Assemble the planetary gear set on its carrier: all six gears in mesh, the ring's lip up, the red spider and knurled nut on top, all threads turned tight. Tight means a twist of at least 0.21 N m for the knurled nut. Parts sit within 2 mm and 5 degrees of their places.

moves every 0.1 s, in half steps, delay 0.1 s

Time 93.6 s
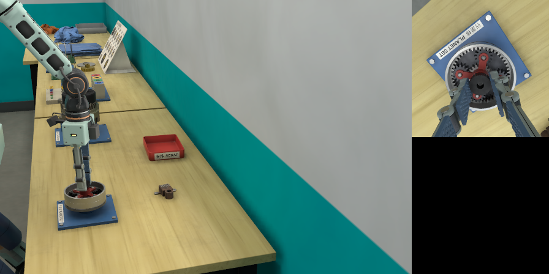C520 R415648570500600500528500596030e359511559

R500500502500610500500
R500500502500610500500
R500500502500610500500
R500500502500610500500
R500500502500610500500
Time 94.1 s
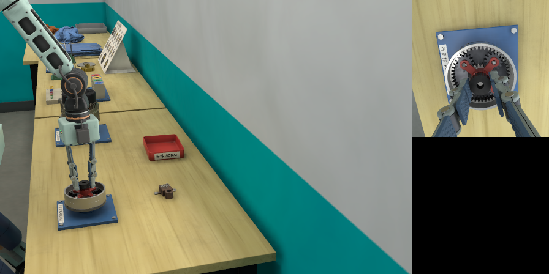C520 R415648570500600500593500536030e361509566

R500500502500610500500
R500500502500608498500
R500500502500610498500
R502500502500608500500
R502500502500610500500
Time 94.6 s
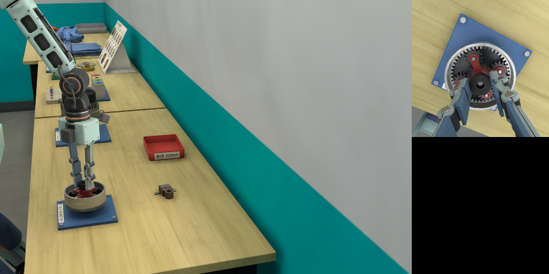C520 R415648570500600500572500431030e363508574

R502500500500608498500
R502500500500608498500
R502500500500610498500
R502500500500608498500
R502498500500610498500
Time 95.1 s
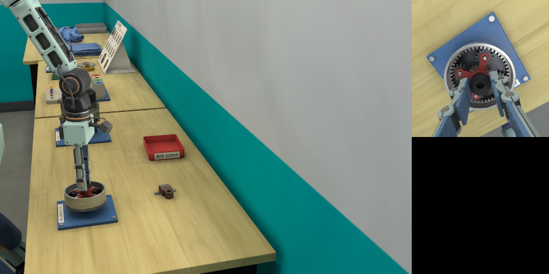C520 R415648570500600500478500403030e364508579

R502498500500608500500
R500498500500610500500
R500498498500610498500
R500498498500610498500e501500510
R500498498500610498500
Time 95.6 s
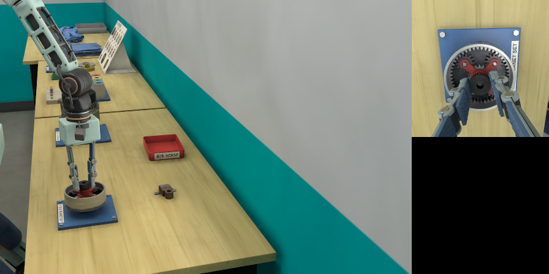C520 R415648571499600500405500468030e365508584

R500498498500608500500
R500498498500608500500
R500498498498608500500
R500498498498610500500
R498498498500608498500
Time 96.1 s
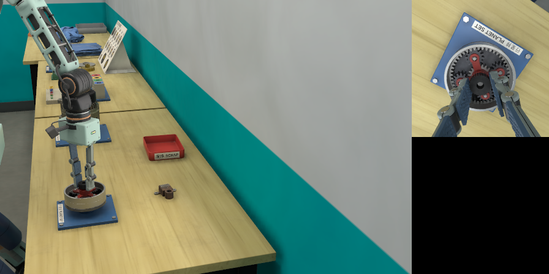C520 R415649571499600501424499565030e366508589

R498498498500608498500
R498498498498610500500e501502516
R498498498498608502500
R498498498500600500500e506506532
R498498498500594500500e511510555
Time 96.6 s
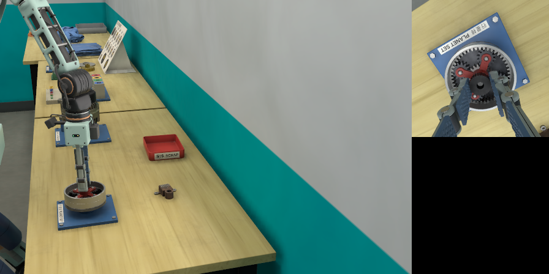C520 R415649571500600501514499599030e367509594

R498498498498566500500e509510551
hold
hold
R498498498500494502511
R498498498500482502500e501502510
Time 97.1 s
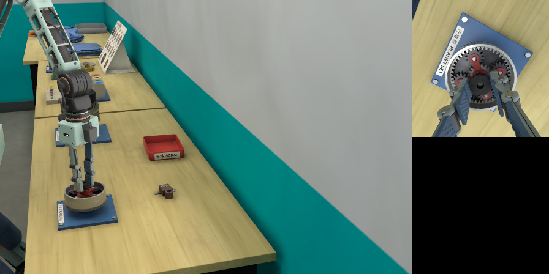C520 R415649571501600501550499587030e369510600

R498498498498446500500
R500500502498410500500
R500500500500394502500
R500500500500390502500
R500500502500390500500
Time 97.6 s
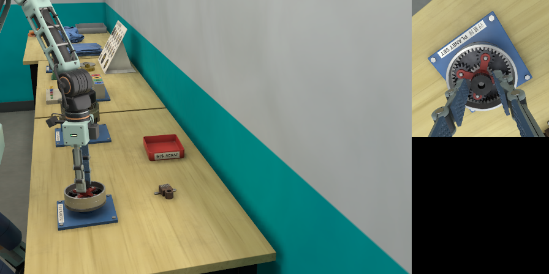C520 R415648570500600500483500599041e368509596

R500500502500392500500
R500500500500390502500
R500500500500392502500
R500500500502392500500
R500500500502392500500
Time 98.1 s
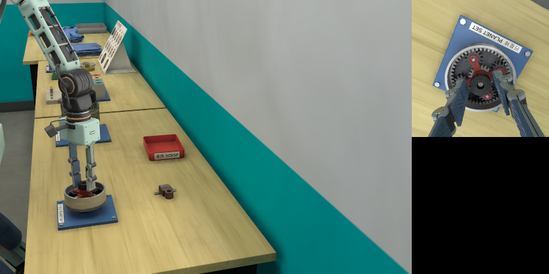C520 R415648571499600500407500536041e366508590

R500500500500392500500
R500500500500392500500
R500500500500392500500
R500500500500392500500
R500500500500390502500
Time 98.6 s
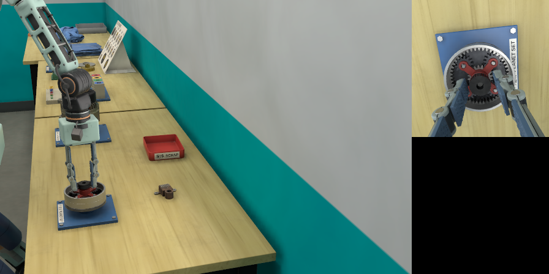C520 R415648570500600500420500440041e365508585

R500500500500390502500
R500500500500392500500
R500500500500392500500
R500500500500392500500
R500500502500392500500
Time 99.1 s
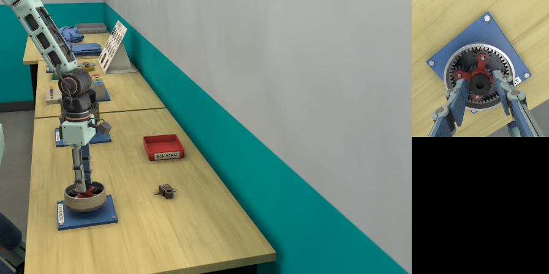C520 R415648570500600500510500401041e364508580

R500500502500392500500
R500500500500392500500
R500500500500390500500
R500500500500392500500
R500500500498390500500
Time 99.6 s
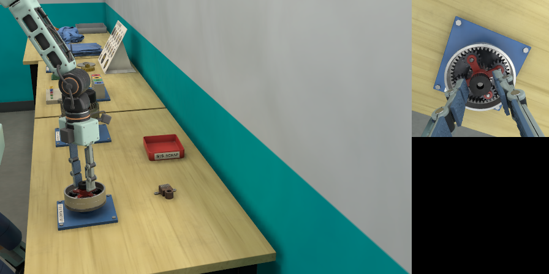C520 R415648570500600500586500448041e363508577

R500500500498392500500
R500500500500392502500
R500500500500392502500
R500500500500392500500e496504470
R500500502500392500500
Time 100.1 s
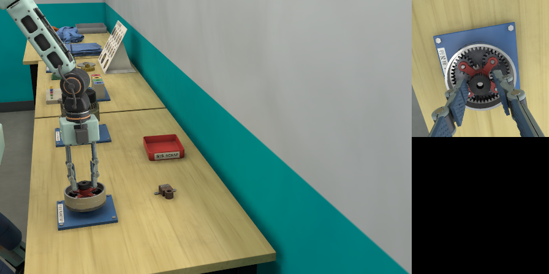C520 R415648570500600500588500547041e362508571

R500500500500392500500
R500502500500392500500
R498502500500394500500e492512456
R500500502502400500500e488522429
R502500500502438500500e489520439
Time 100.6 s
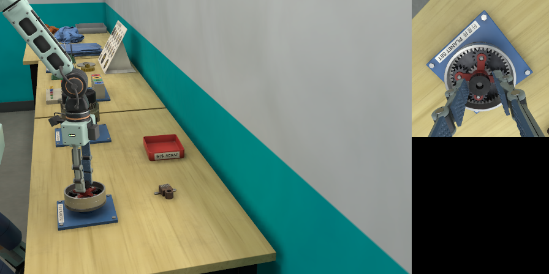C520 R415649571500600500496500600041e360512558

R502500498500478500500
R500500502
hold
R500500500500502500476
R500500500500506500500
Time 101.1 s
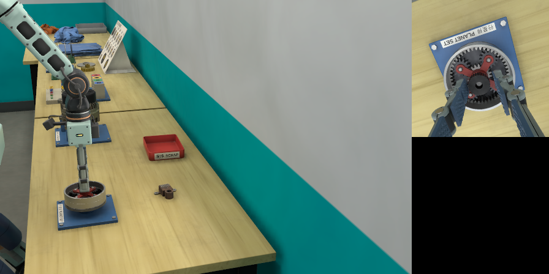C520 R415648570500600500478500598041e359513555

R500500500500516500500e498502492
R500500500500550500500
R500500502502586500500e503492518
R500500502500604500500
R500500502500610500500
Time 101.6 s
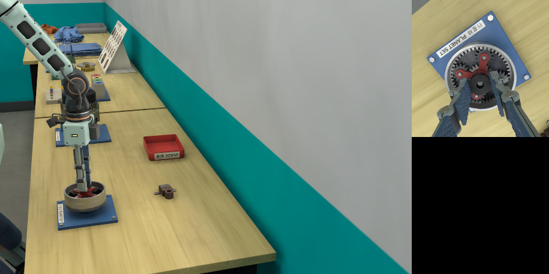C520 R415648570500600500514500599031e359512556

R500500502500610500500
R500500502500610500500
R500500502500610498500
R500500502500610498500
R500500502500608500500
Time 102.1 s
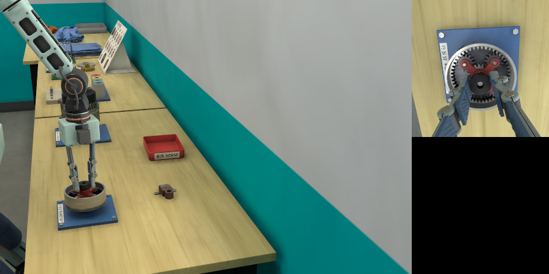C520 R415649570500600500592500539030e361509566

R500500502502610500500
R500500502502610498500
R502500502500610500500
R502500502500608500500
R502500502500608498500
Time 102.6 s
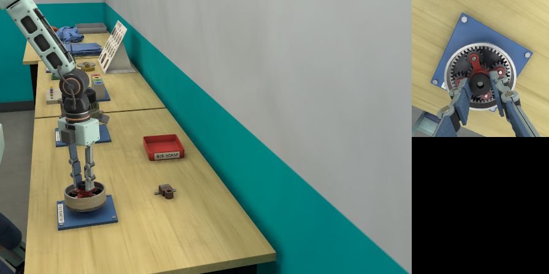C520 R415649570500600500581500441030e363508573

R502500502500608498500
R502498502500610498500
R502498500500610498500
R502498500500608500500
R502498500500608500500
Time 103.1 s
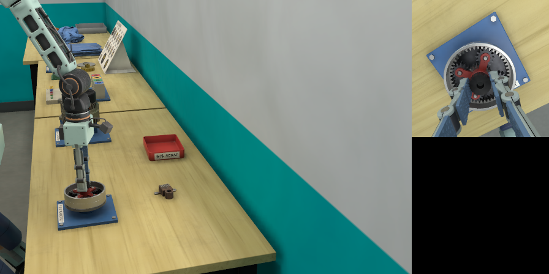C520 R415649570500600500481500402030e364508579

R502498500500608498500
R502498498500608498500
R502498498500610498500
R500498498500610500500
R500498498500610500500e501500512
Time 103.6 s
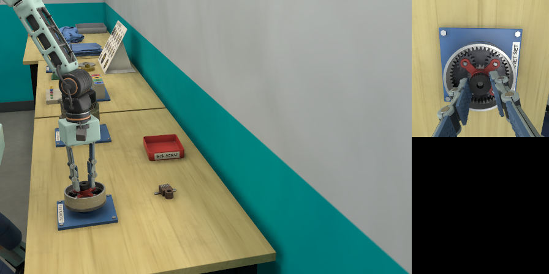C520 R415649571499600500406500465030e365508584

R500498498498608500500
R500498498498608500500
R500498498498608498500
R498498498500610498500
R500498500500612500500
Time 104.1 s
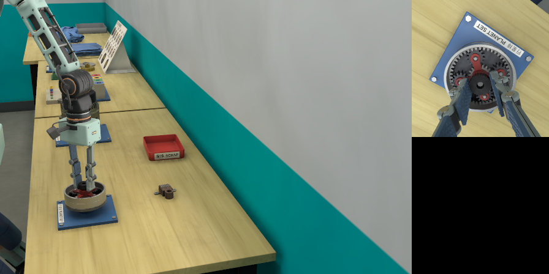C520 R415649571500600500421500562031e366508589

R500498500500612500500
R500498500500610500500
R498500498500610500500e503502516
R500500498500594500500
R500500498500576500500e505504526
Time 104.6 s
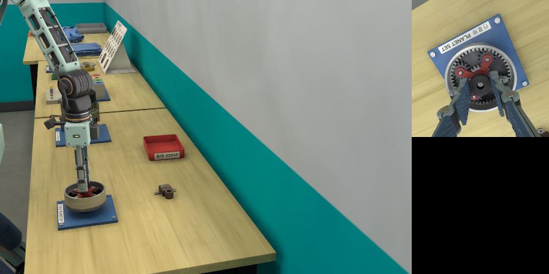C520 R415649571500600501510499600031e368509594

R500498498498554500500e506506534
R498498498498538500500e506506532
R500498498498526500500
R500498498500518500500
R500498498500510500500e501502512
